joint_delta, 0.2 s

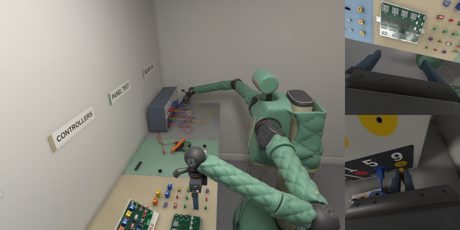R joints 105 79 -119 68 113 -36 -21, 827 -908 70, 69 0 -72, -1 -100 0, 11. L joints 116 103 -92 116 -85 113 -165, 455 698 257, 0 0 -100, 0 -100 0, 110. Torso joints 573. Base. Camera 341 1438 987, 23 -89 -40, -97 -20 -10

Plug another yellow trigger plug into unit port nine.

R495494502493505502497489 L500500500500500500500500 B500500500
